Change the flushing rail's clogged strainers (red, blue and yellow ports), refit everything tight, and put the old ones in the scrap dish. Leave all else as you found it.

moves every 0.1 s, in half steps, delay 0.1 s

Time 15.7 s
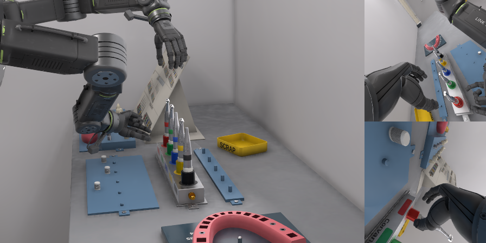C514 R472611648591541509490500600047t513510604i520569605m505569605r492534556l482533550e456545566 L487561650500600500454500589054t513494605i518428606m503428605r490427602l476422590e413523705

L496518497500550500500t500497500i500502500m500503500r500502500
L496516497500548500500t501487498i500508499m500506499l500502500e531508475
L496516497500546500500t499508501i500498500m500501500e531502475
L498512498500538500500e524492478
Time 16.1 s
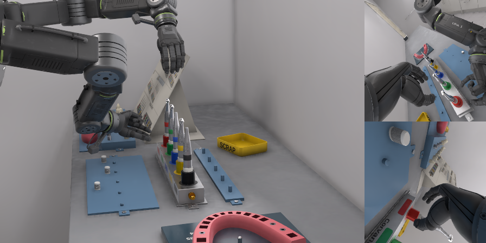C514 R472611648591541509490500600047t513510604i520569605m505569605r492534556l482533550e456545566 L487564650500600500481500598037t513483604i518434605m503433605r490432602l477430592e417526702

L498508498500530500500e520490481
Le512494488
hold
hold
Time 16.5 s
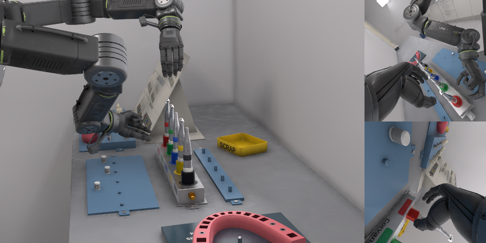C514 R472611648591541509490500600047t513510604i520569605m505569605r492534556l482533550e456545566 L487566650500600499500501600043t512489605i518433605m503433605r490432602l477430592e421525699

hold
hold
R504500501500506500500 L498518498502510500500e508502491
R513502506500514500500e490522508 L496538497502520498500e515502486
R522506512500526500500e483540513 L496562499502532500500e524504478
